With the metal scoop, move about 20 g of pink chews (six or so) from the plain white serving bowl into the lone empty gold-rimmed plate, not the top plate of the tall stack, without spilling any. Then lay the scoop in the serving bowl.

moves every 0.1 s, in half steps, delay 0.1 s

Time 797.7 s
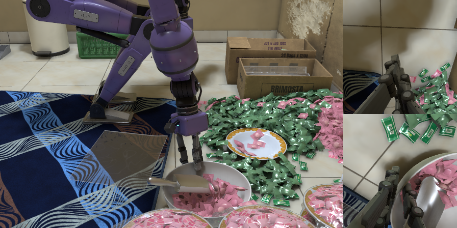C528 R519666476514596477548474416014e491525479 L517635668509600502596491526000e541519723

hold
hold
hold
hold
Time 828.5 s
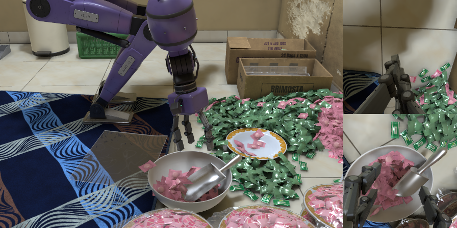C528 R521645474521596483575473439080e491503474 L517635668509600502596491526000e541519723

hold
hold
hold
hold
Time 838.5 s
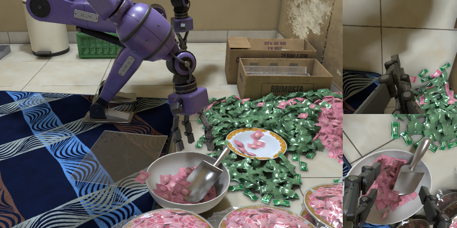C528 R521645474520597484575474439080e448526483 L517635668509600502596491526000e541519723

R480494493509534494500
R470492489514550492500
R463492485518564491500
R458492482522574490500e447518536
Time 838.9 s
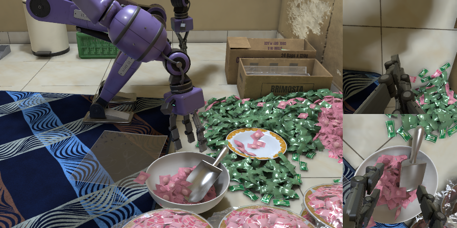C528 R516644472520597486556477420070e440529487 L517635668509600502596491526000e541519723

R454492481524580490500e438534555
R451494480524584488500e439544568
R449498480526586487500e451544566
R449502480526586489500e462536560
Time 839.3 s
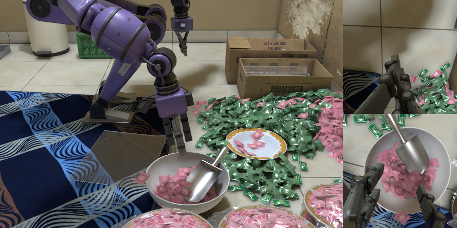C528 R507642468521597491499491400070e427536498 L517635668509600502596491526000e541519723

R451504480524584490500e471528549
R451508480524584488500e476514535
R451512480526586487500
R451514478526586489500
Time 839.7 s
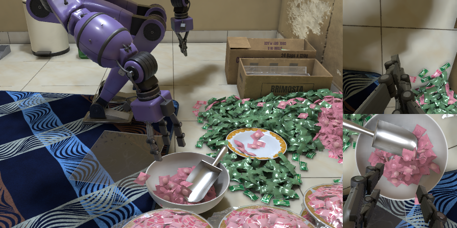C528 R496643463526597495439513422070e420541509 L517635668509600502596491526000e541519723

R453516479524582490500
R454518481522580490500
R459518484520572491500
R465516486516560492500
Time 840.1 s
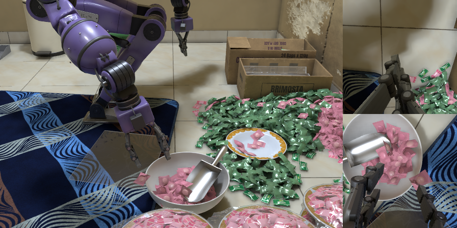C528 R485646459531595496407530477070e418546517 L517635668509600502596491526000e541519723

R476512488513542495500
R483508492508528498500
R493504496504514499500
hold
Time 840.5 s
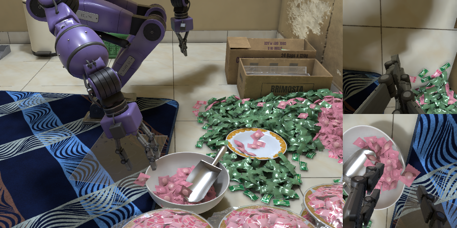C528 R479649456534594494407534514070e418549521 L517635668509600502596491526000e541519723

R500500500500500500500
hold
hold
hold
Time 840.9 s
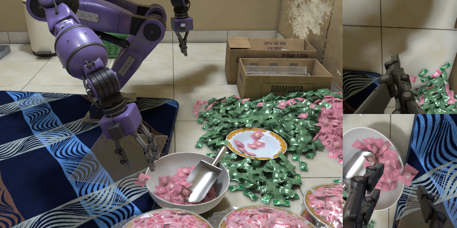C528 R479649456534594494408535516070e418550521 L517635668509600502596491526000e541519723

hold
hold
hold
hold
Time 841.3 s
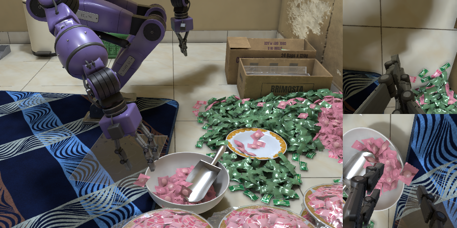C528 R479649456534594494408535516070e418550521 L517635668509600502596491526000e541519723

hold
hold
hold
hold
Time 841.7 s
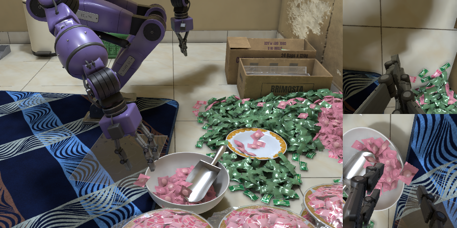C528 R479649456534594494408535516070e418550521 L517635668509600502596491526000e541519723

hold
hold
hold
hold
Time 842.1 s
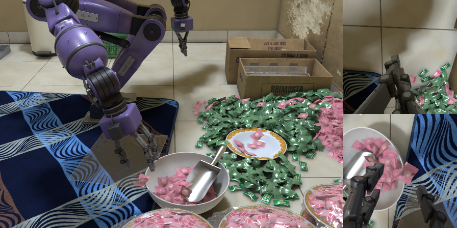C528 R479649456534594494408535516070e418550521 L517635668509600502596491526000e541519723

hold
hold
hold
hold
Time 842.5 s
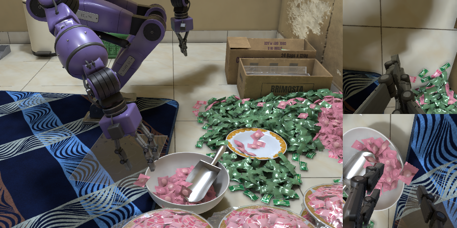C528 R479649456534594494408535516070e418550521 L517635668509600502596491526000e541519723

hold
hold
hold
hold
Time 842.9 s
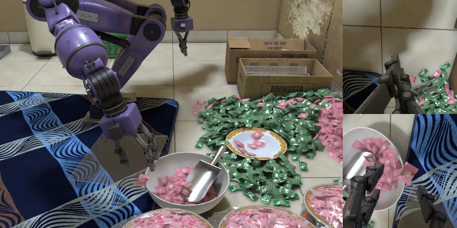C528 R479649456534594494408535516070e418550521 L517635668509600502596491526000e541519723

hold
hold
hold
hold
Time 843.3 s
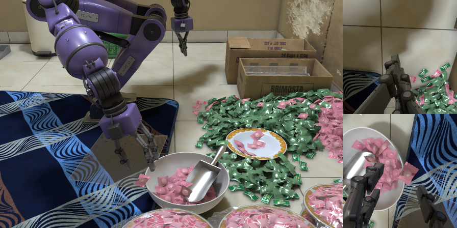C528 R479649456534594494408535516070e418550521 L517635668509600502596491526000e541519723

hold
hold
hold
hold
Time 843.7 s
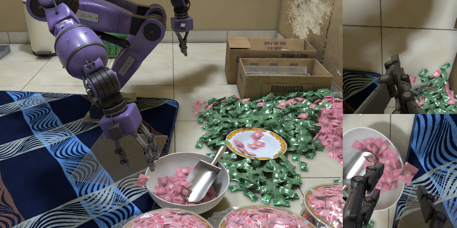C528 R479649456534594494408535516070e418550521 L517635668509600502596491526000e541519723

hold
hold
hold
hold
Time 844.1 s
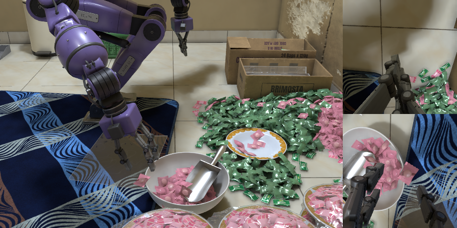C528 R479649456534594494408535516070e418550521 L517635668509600502596491526000e541519723

hold
hold
hold
hold
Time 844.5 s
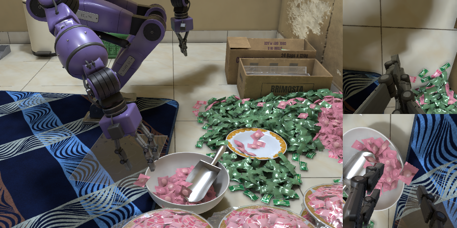C528 R479649456534594494408535516070e418550521 L517635668509600502596491526000e541519723

hold
hold
hold
hold
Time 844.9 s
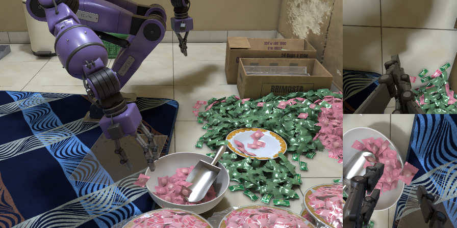C528 R479649456534594494408535516070e418550521 L517635668509600502596491526000e541519723

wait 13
R499502490500492500500
R501504479500484500500
R504506474500482500500
R503510479500482500500
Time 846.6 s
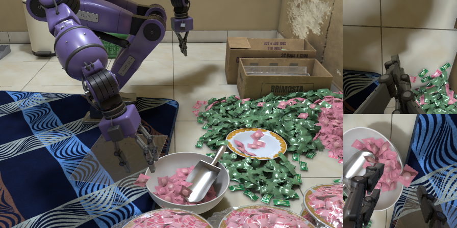C528 R479649454534594496407535510070e420549519 L517635668509600502596491526000e541519723

R501518487
R501528496
R502538499498500501500
R502544499
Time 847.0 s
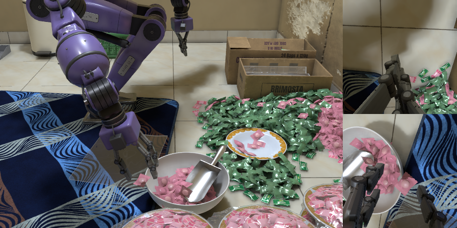C528 R480653451535594499406535503070e425551515 L517635668509600502596491526000e541519723

R506540500
R510530499
R515518500
R518508499
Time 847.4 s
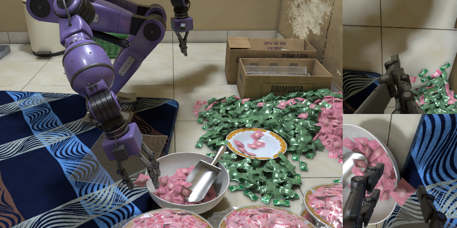C528 R481662451535594499406535503070e431555515 L517635668509600502596491526000e541519723

R518500497
R518494497
R516490500
R516486500
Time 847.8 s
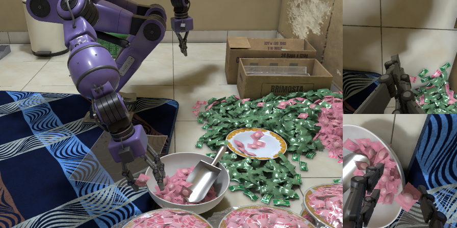C528 R485662450535594499406535503070e433556514 L517635668509600502596491526000e541519723

R515484500
R515482500
R514484498
R516488500
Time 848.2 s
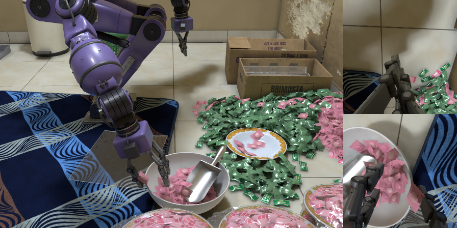C528 R488659451534594498406534503070e432555513 L517635668509600502596491526000e541519723

R518494499
R523496500
R525496500
R523496500
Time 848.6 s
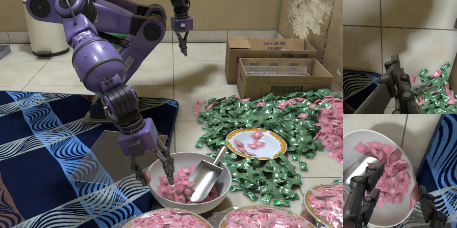C528 R491657450534594499406534503070e433555512 L517635668509600502596491526000e541519723

R516490500
R510484499
R504474499
R501466498
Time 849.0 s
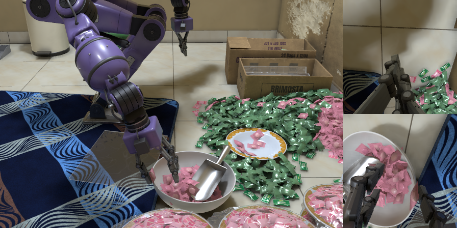C528 R494655450534594499406534503070e433554512 L517635668509600502596491526000e541519723

R500466500
R498472501
R498482501
R500490500
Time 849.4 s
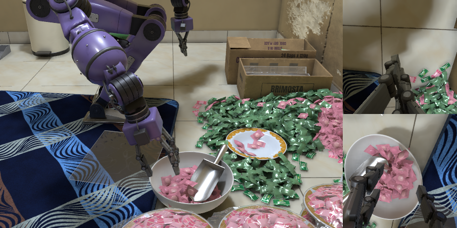C528 R494648450534594498406534503070e429551511 L517635668509600502596491526000e541519723

hold
R500498500
hold
hold
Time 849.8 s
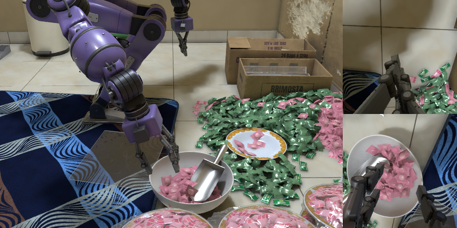C528 R494647450535594499406535503070e428550511 L517635668509600502596491526000e541519723

hold
hold
hold
hold
